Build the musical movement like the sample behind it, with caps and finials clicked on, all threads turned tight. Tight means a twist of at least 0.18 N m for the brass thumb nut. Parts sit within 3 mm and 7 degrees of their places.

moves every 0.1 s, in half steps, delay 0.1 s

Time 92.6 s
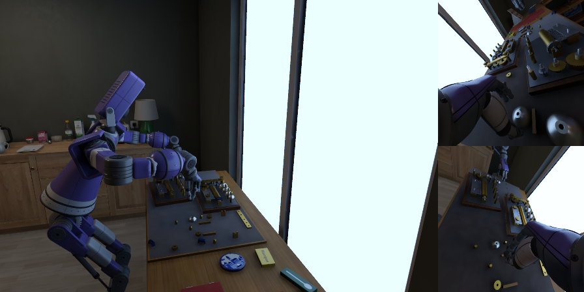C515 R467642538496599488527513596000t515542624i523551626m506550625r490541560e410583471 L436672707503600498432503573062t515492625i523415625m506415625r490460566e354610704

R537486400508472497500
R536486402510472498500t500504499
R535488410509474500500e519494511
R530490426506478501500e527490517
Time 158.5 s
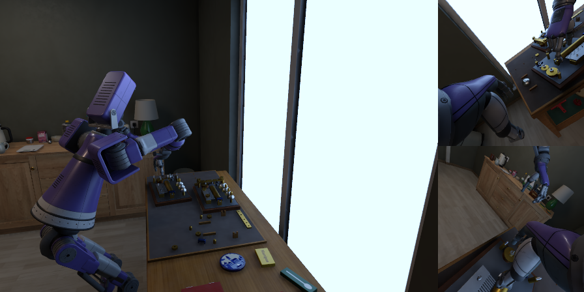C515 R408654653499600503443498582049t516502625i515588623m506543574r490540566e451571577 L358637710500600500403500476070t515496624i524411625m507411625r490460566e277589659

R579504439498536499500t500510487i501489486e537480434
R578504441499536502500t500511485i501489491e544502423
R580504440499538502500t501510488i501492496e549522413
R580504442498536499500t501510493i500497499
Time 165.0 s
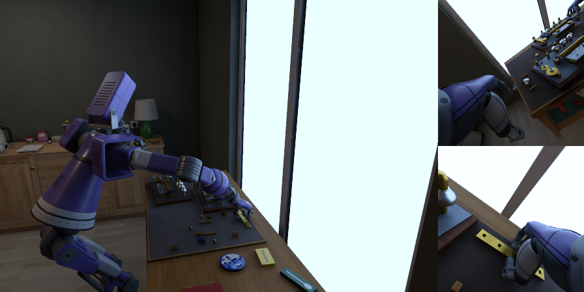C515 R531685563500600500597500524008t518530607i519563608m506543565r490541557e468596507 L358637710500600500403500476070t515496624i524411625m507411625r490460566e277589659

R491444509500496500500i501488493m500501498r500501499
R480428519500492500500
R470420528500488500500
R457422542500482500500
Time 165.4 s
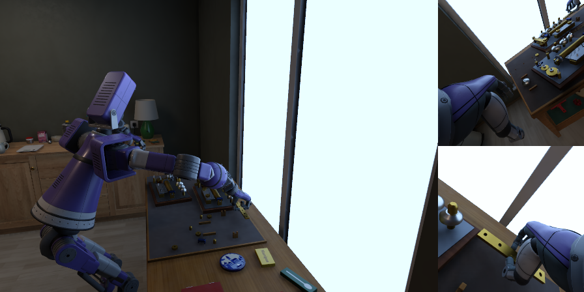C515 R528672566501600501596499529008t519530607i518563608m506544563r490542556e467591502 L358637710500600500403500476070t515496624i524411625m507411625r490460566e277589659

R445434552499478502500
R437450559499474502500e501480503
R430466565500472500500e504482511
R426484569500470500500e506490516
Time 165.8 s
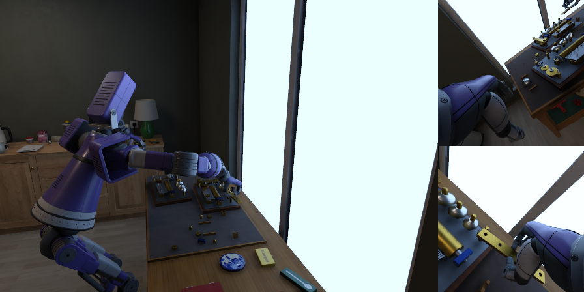C515 R515659577500600500589499545008t519530607i518563608m506544563r490542556e466587500 L358637710500600500403500476070t515496624i524411625m507411625r490460566e277589659

R422494574500468500500e510494531
R423498572500470500500e511494534
R422498574502470501500e512496541
R423500572499468502500e512498545
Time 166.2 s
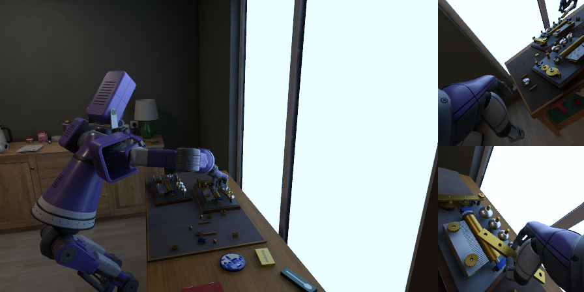C515 R498658593501600500576499564008t519530607i518562608m506544563r490542556e467585505 L358637710500600500403500476070t515496624i524411625m507411625r490460566e277588659

R422496574500468500500e511494552
R423500572500468500500e510496555
R423500572500468500500e508496559
R420498573501468503500e506496564
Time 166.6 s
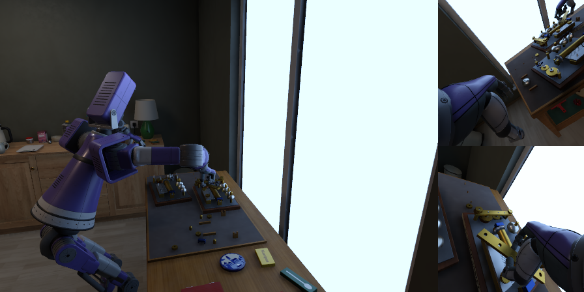C515 R481657610501600500558499581008t519530607i518562608m506544563r490542556e470584516 L358636710500600500403500476070t515496624i524411625m507411625r490460566e277589659

R423498572501468503500e503496565
R424498573500468500500e500498572
R423500572500470500500e496498575
R423498572500470500500e492496575
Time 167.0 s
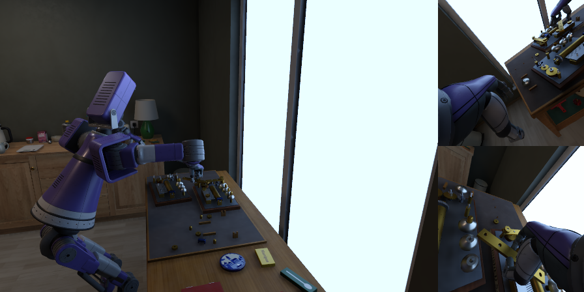C515 R464658626500600500537500593008t519530607i518562608m506544563r490542556e471583532 L358637710500600500403500476070t515496624i524411625m507411625r490460566e277589659

R419496575502468501500e486498582
R419498575502468501500e482496578
R420500573500468500500e477498579
R424496573501468498500e471500581
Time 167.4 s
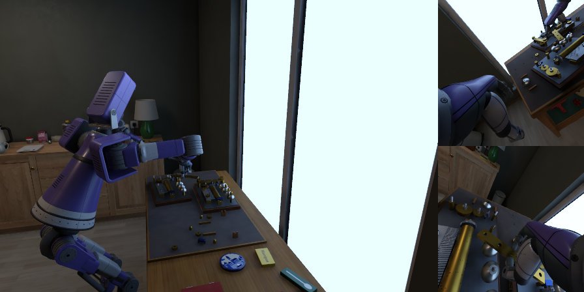C515 R446657642500600500514500599008t519530607i518562608m506544563r490542556e468583549 L358636710500600500403500476070t515496624i524411625m507411625r490460566e277589659

R423502570500468500500e468506580
R422496574502468501500e462504577
R422498574502468501500e456510577
R426506569502470501500t499511495m500501500r500501500e451514572
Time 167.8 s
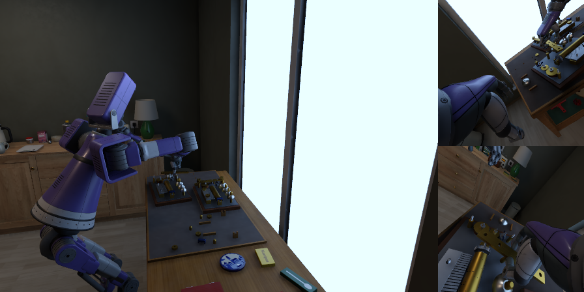C515 R429658658500600500489500599008t519530607i518562608m506544563r490542556e460583567 L358637710500600500403500476070t515496624i524411625m507411625r490460566e277589659

R430512567500472500500
R442518555500476500500
R455520541503482499500
R474516523503490499500
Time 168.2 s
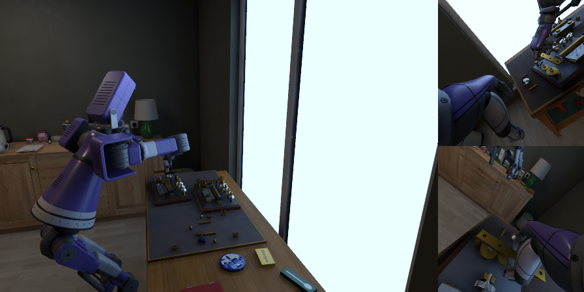C515 R415661672500600500470500595009t518530607i518563608m506545563r490543556e449589582 L358637710500600500403500476070t515496624i524411625m507411625r490460566e277588659

R489512510500496500500
R497508505500498500500
R499502502
hold
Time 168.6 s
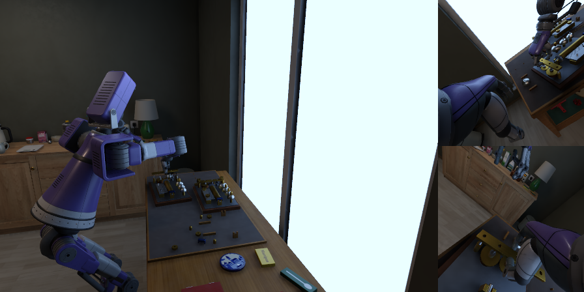C515 R412663674500600500466500594009t518530607i518563608m506545563r490543556e446593585 L358637710500600500403500476070t515496624i524411625m507411625r490460566e277588659

R501498498
hold
hold
hold
R502502501497498501500
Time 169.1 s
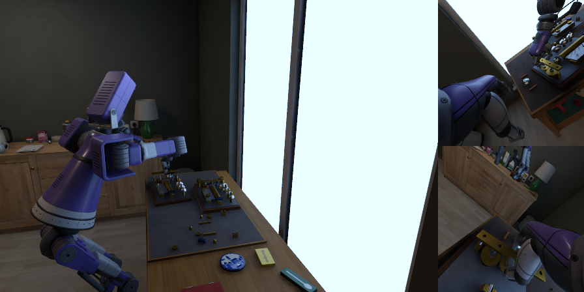C515 R412663674500600500466500594009t518530607i518563608m506545563r490543556e446593585 L358637710500600500403500476070t515496624i524411625m507411625r490460566e277588659

R502504501497498503500
R500508500496498505500
R502510501497498503500
R500510500
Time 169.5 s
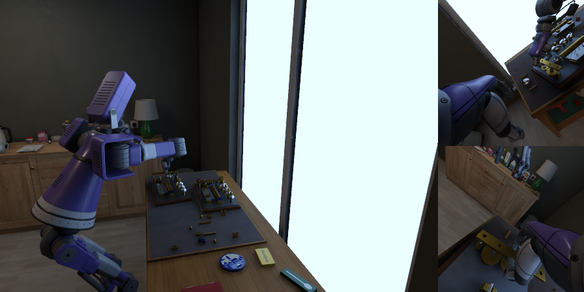C515 R412665674498600498465502594009t518530607i518563608m506545563r490543556e445595586 L358637710500600500403500476070t515496624i524411625m507411625r490460566e277588659

R500508500
hold
hold
hold
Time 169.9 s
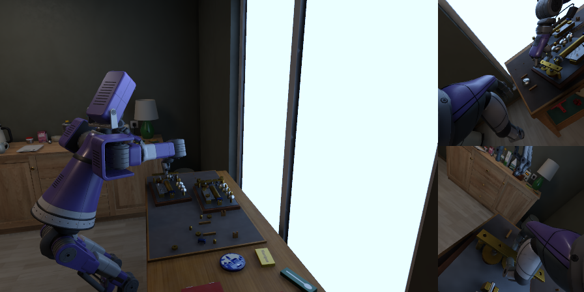C515 R412666674498600497464502593009t518530607i518563608m506545563r490543556e445596586 L358637710500600500403500476070t515496624i524411625m507411625r490460566e277588659

R500502500
R500508500
R500514500
R500516500
R500514500
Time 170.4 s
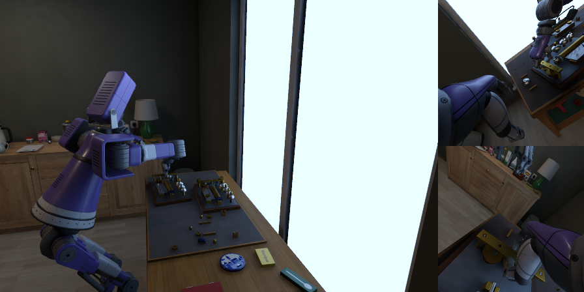C515 R412668674498600497464502593009t518530607i518563608m506545563r490543556e444598586 L358637710500600500403500476070t515496624i524411625m507411625r490460566e277588659

R500510500
hold
hold
hold
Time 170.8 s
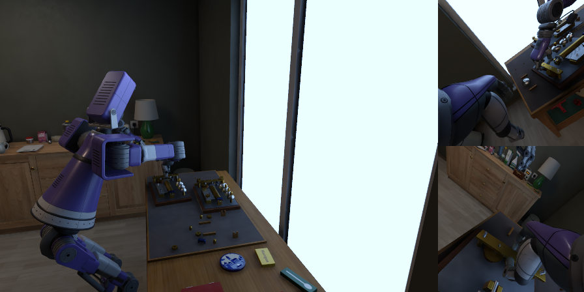C515 R413671674498600497464502593009t518530607i518563608m506545563r490543556e444599586 L358637710500600500403500476070t515496624i524411625m507411625r490460566e277588659

R500500500t500506498i501493497 L509504500500496500500
Rt501500500i500499500 L519510498500492500500
Rt500499500i500501500 L534520498500486500500
Rt500498500i500502500 L549530498501478498500
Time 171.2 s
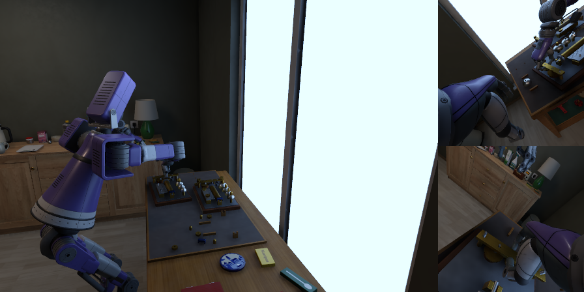C515 R413671674498600497464502593009t518530607i518563608m506545563r490543556e444599586 L360638710500600500404500473070t515496624i524411625m507411625r490460566e278589660

R500498500t500497500i500503500 L563538496501472498500
R500496500t499497500 L573542494501466498500
R501488498t499496499i499505499m500499504r500498504 L579544495501464498500
R504478495t500504499i501496499m500498511r500497510e509478495 L579544497501464498500
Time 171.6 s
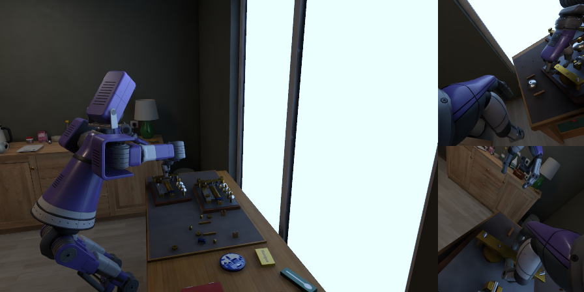C515 R412670674498600497464502593014t518527607i518566609m506545563r490543556e444599586 L373646709500600500411500454070t515496624i524411625m507411625r490460566e285596664

R514468484t500506499i500494499 L577544496503466499500
R523464469500498500500t500505500i500495500 L578546494503466499500
R538466451500496500500t500503500i500495500 L578546494501464498500
R551470438500496500500i500495500 L577546496501464498500
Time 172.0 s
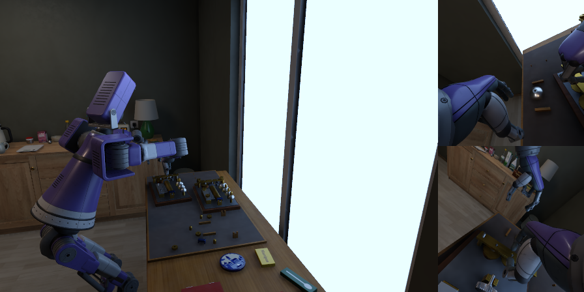C515 R415664671498600497464502593007t517530606i518562608m506543573r490540565e449594583 L390655708501600501426502433070t515496624i524411625m507411625r490460566e299608669

R559476426500496500500e557474425 L577546496503466499500
R561480420500496500500t500503500i501495500e553476419 L571546495503468499500
R565482417500496500500t500504500i501495500e549484413 L562544495502472501500
R565482417500494500500t500504500i501495500e542494414 L547538498502478501500
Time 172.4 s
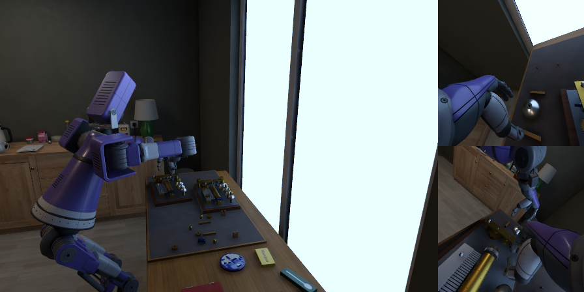C515 R427658655499600498461501592003t517532607i518557608m506543574r490540566e461588567 L406666707502600502446503416070t515496624i524411625m507411625r490460566e318619669

R564484419t500504500i500495500e535496410 L527526499503488499500
R565482417497496501500e528498410 L512520499500494500500
R564482419498494499500t500503500e521498411
R564484419500494500500t500503500e515500410
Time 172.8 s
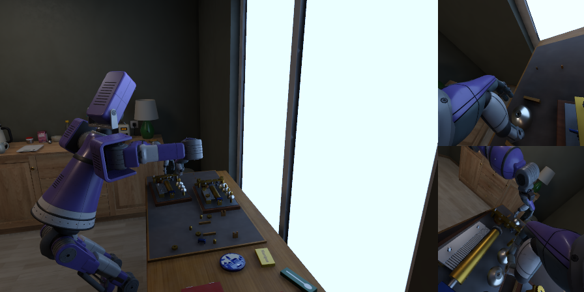C515 R442654637499600499458501591000t517537607i519552608m506543574r490540566e469587547 L414672707502600503456503410070t515496624i524411625m507411625r490460566e327624667

R566482418500496500500t500504499e510500412 L500500500
R564482419500496500500t500505499e504502416
R564482419498496499500t501503498i501497498e499502420
R564482419497496501500m500500498r500500498e495500429
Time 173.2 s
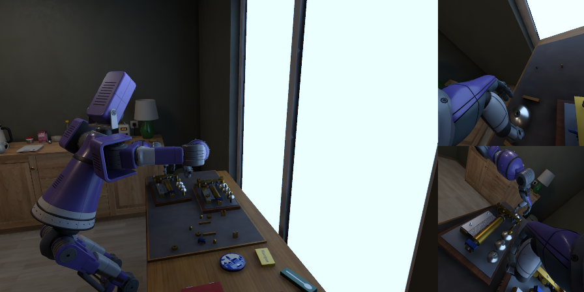C515 R456650619500600499455500589000t517540607i519552609m506543574r490540566e471587527 L414672707501600502456503410070t515496624i524411625m507411625r490460566e327624667

R566484418499496502500m500500497r500500497e492502432
R566482420500496500500t500502499m500500497r500500497e489500438
R564484419500494500500m500500497r500500497e486500439
R564482419500494500500r500501498e485502447
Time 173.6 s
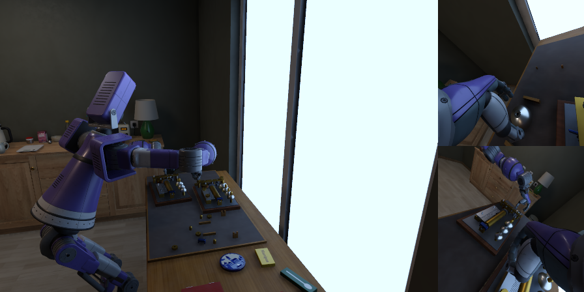C515 R470646601499600499452500588000t518540606i520551608m506543571r490540563e469587511 L414672707502600502456503410070t515496624i524411625m507411625r490460566e327624667

R564482419m500500498r500501498e486500454
R566484418498496499500t500501499e484496458
R565486417498494499500i500498499
R566478418
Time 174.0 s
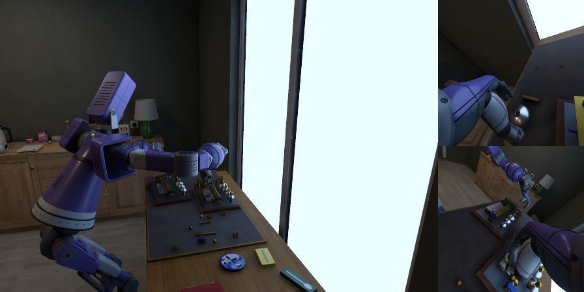C515 R484643584499600500449500586000t517540606i520551608m506543569r490541561e466588500 L413673706501600502456502410070t515496624i524411625m507411625r490460566e327624667

R564484419500496500500
R562484423500496500500
R554486430500496500500
R547486442
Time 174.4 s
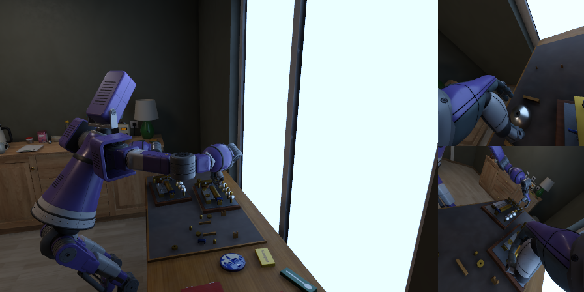C515 R498639566500600500446499584000t517539606i519551608m506543568r490541561e464588495 L414672707501600502456503410070t515496624i524411625m507411625r490460566e327624667

R532490460498498499500
R521494474
R509498489
R503500497
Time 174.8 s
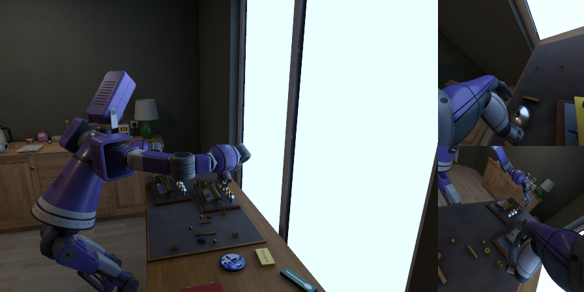C515 R506636556500600501445499583000t517539606i519551608m506543568r490541561e464588495 L414672707501600502456503410070t515496624i524411625m507411625r490460566e327624667

hold
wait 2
L502506501
L502514501
L502524501
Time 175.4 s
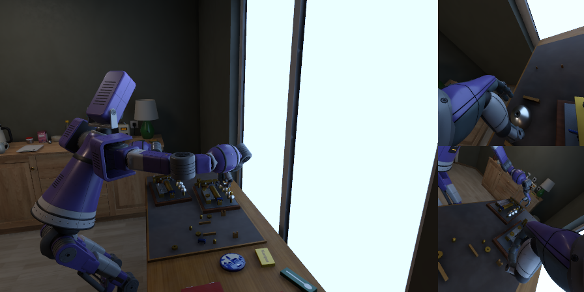C515 R506636556500600500445500583000t517539606i519551608m506543568r490541561e464588495 L414673707501600502456503410070t515496624i524411625m507411625r490460566e328624667

L501530503
L499530502
L500526500503500499500
L500520500
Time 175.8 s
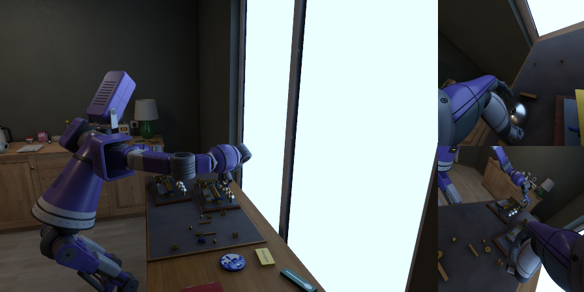C515 R506636556500600500445500583000t517539606i519551608m506543568r490541561e464588495 L414679707501600502456503410070t515496624i524411625m507411625r490460566e328626666

L500514500
hold
hold
hold
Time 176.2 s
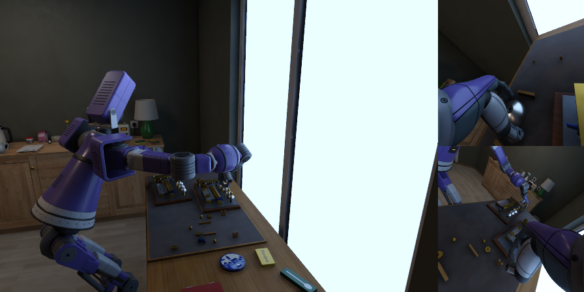C515 R506636556500600500445500583000t517539606i519551608m506543568r490541561e464588495 L414681707502600503456504410070t514496624i524411625m507411625r490460566e329627665

Lt501496501i500503500m500503500
Lt501493500i500505500m500505500
Lt501494500i500505500
Li500505500m500505500
Lt500494500i500505500m500505500
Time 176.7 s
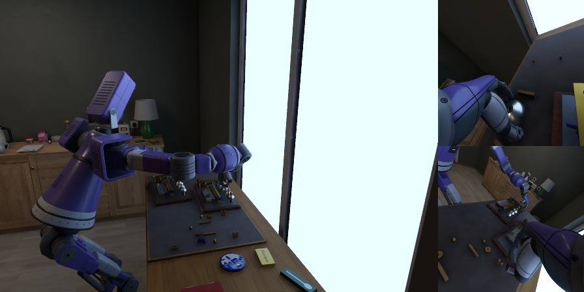C515 R506636555500600500445500583000t517539606i519551608m506543568r490541561e464588495 L414681707502600503455503411063t515494624i524416625m507416625r490460566e329627665

Lt500494500i500505500m500505500
Lt500494500i500505500m500505500
Lt500493500i500505500m500505500
Li500505500m500505500
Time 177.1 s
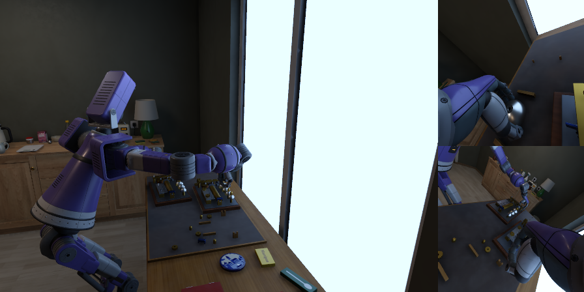C515 R506636555500600500445500583000t517539606i519551608m506543568r490541561e464588495 L414681707502600503456503411055t515492624i524422625m507422625r490460566e329627665

Lt501494501i500505500m500505500
Lt501498501i500505500m500502500
Lt501494501i500501500
Lt501488499i499503499m499503498r500500498
Lt501482498i499505499m499506498r500500497
Li499506499
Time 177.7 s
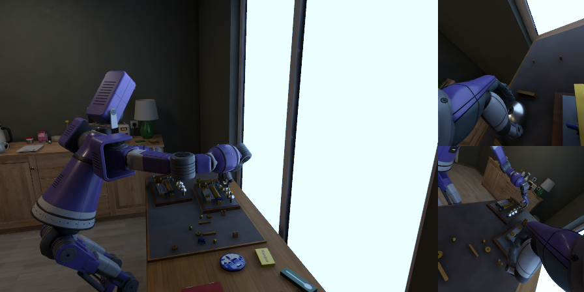C515 R506636555500600500445500583000t517539606i519551608m506543568r490541561e464588495 L414681707502600503456503410050t515491625i524426626m506425625r490460566e329627665

Lt501483498i499507499m500507499r500500497
Li499508499r500500497
hold
Lr500500497
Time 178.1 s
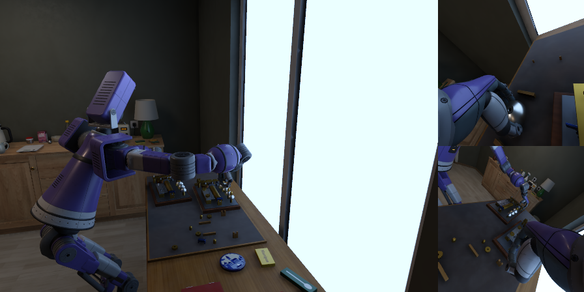C515 R506636555500600500445500583000t517539606i519551608m506543568r490541561e464588495 L414681707502600503456503411048t515489624i523426625m506426625r490459561e329627665

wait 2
L499504502r500499498
L499502502
L499498502
L500486500t500483498r500499498
L501472498e498486510
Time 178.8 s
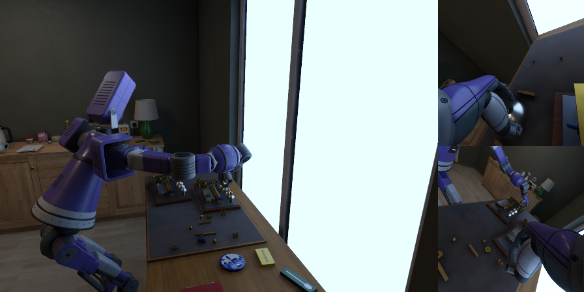C515 R506636556500600500445500583000t517539606i519551608m506543568r490541561e464588495 L414681707502600503456503410048t515488624i523426626m506426625r490458557e329627665

Re500492500 L504456491e498480514
Ri500499499 L509444480499504502500t501485498i499510498m500508498r500499500
L516436465499508502500
L523436451500512500500
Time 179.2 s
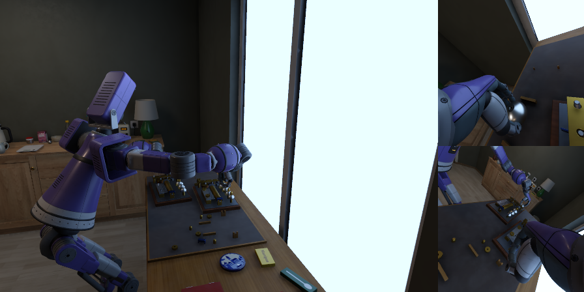C515 R506636556500600500445500583000t517539606i519551608m506543568r490541561e464587495 L415670704501600503454504411043t514485624i523427625m506427625r490457556e328624668

L529442436500514500500
L534452427500516500500
L538462418498518499500
L539474416497518501500e532498497
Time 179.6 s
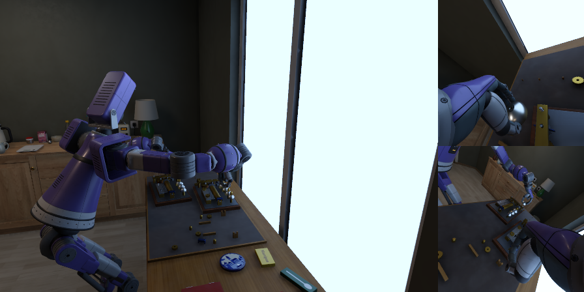C515 R506636556500600500445500583000t517539606i519551608m506543568r490541561e464587495 L422658690502600504444504417043t514486624i523427625m506428625r490457556e331622668

L540486413499520502500e537500495
L540496413500520500500e537508491
L535510424500518500500e533514486
L528518438500514500500
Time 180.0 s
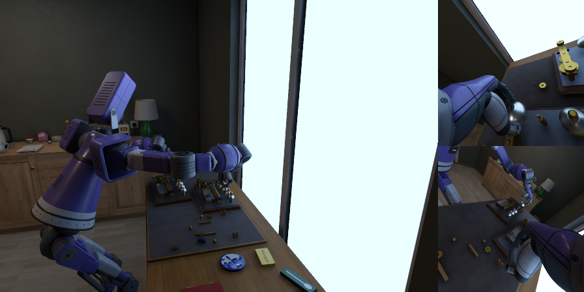C515 R506636556500600500445500583000t517539606i519551608m506543568r490541561e464587495 L431656671502600503433504426043t514486624i523427625m506428625r490457556e339622667

L520528456498510499500
L513530473498506499500
L505524489
L502520496
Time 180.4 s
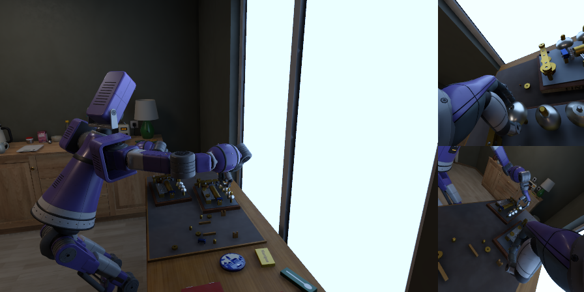C515 R506636556500600500445500583000t517539606i519551608m506543568r490541561e464586495 L435662662503600502428503431043t514486624i523427625m506428625r490457556e343626664

L500512500
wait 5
Rt500502499i500497499
hold
hold
L497502501501500498500
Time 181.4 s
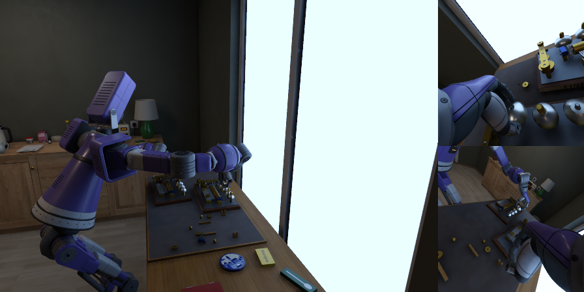C515 R506636556500600500445500583000t517539606i519551608m506543568r490541561e464586495 L435664662503600502428503431043t514486624i523427625m506428625r490457556e343627663

Ri501499498 L495504502500502496500
L496508500499502493500
L497512501
Ri500498499 L498514499
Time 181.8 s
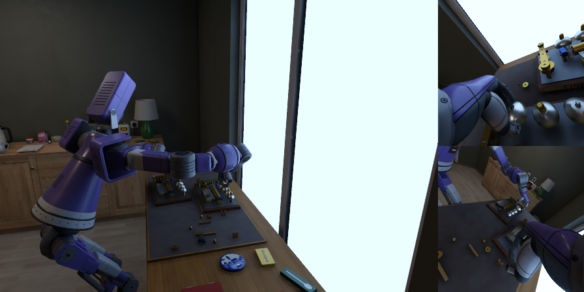C515 R506636556500600500445500583000t517539606i520551607m506543568r490541561e464586495 L434665663507600502428506431043t514486624i523427625m506428625r490457556e340628664

L498516499
hold
L498516499
hold
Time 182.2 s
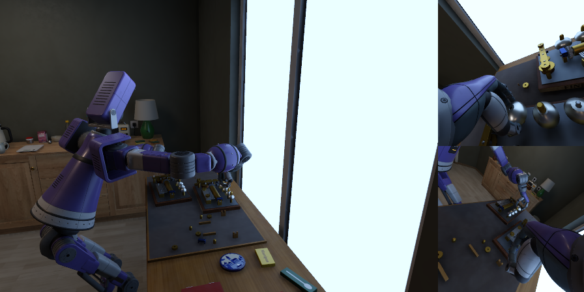C515 R506636555500600500445500583000t517539606i519551607m506543568r490541561e464586495 L434665663507600502428507431043t514486624i523428625m506428625r490457556e340629663

hold
L498512499
L498508499500500500500
L498508499505500498500
L498510499509500495500
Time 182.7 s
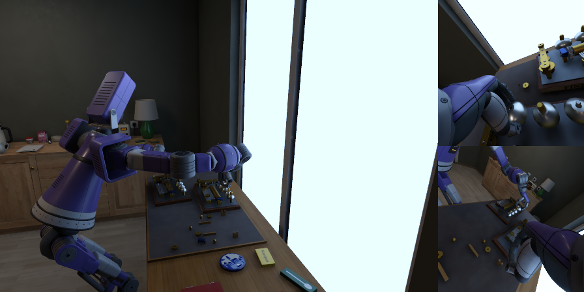C515 R506636556500600500445500583000t517539606i519551607m506543568r490541561e464587495 L434665663508600503428508431043t514486624i523428625m506428625r490457556e339629663

L498512499506500496500
L498514499
hold
hold
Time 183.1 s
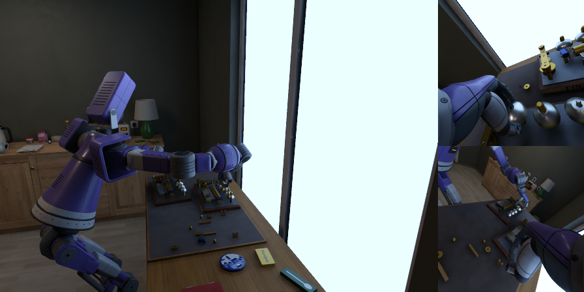C515 R506636555500600500445500583000t517539606i519551607m506543568r490541561e464586495 L434665663511599507428512432043t514486624i523428625m506428625r490457556e338629663

L500514500t501484498m501506499
L499514502
hold
L497516503
hold
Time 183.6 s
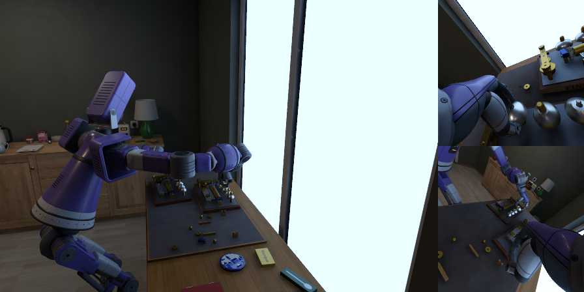C515 R506636555500600500445500583000t517539606i519551607m506543568r490541561e464586495 L434665663511599507428512432043t513486624i524428625m507428625r490457556e338629663

L496516500
hold
L496516498
hold
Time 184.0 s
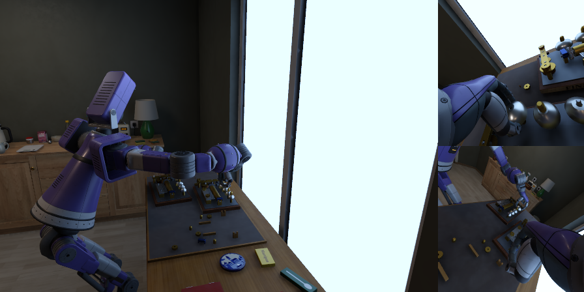C515 R506636555500600500445500583000t517539606i519551607m506543568r490541561e464586495 L434665663511599507428513432043t513486624i524427625m507428625r490457556e338630663

L499516497
hold
hold
L500516500t503484498
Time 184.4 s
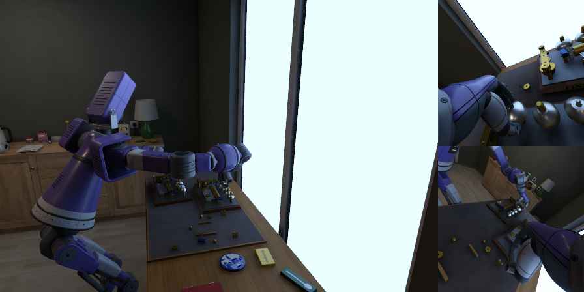C515 R506636555500600500445500583000t517539606i519551607m506543568r490541561e464586495 L434665663511599507428513432043t513486624i524427625m507427625r490457556e338630663

Ri500499499
hold
L497516501
hold
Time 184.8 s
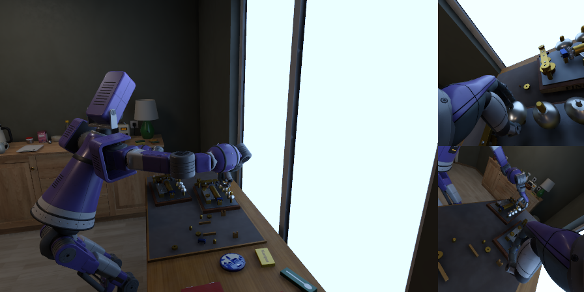C515 R506636555500600500445500583000t517539606i519551607m506543568r490541561e464586495 L434665663511599507428513432043t513486624i524427625m507428625r490457556e338630663

hold
hold
L498512499
Ri501498499 L498510499501498503500
